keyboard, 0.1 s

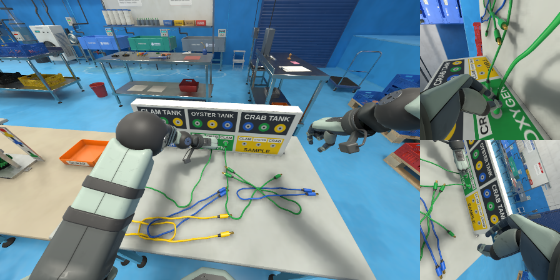R 321 292 309, 19 98 6, -32 0 95, 10, tips 13 23 105, 13 56 105, 5 37 63, -8 34 55. L 12 489 510, 12 73 68, -99 8 9, 0, tips 16 -29 105, 15 -44 106, 6 -38 52, -9 -36 47. Base. Head 7 41. Camera 1369, 0 66 75, 100 0 0

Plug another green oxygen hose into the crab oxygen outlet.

R> x1 L> r1 w1
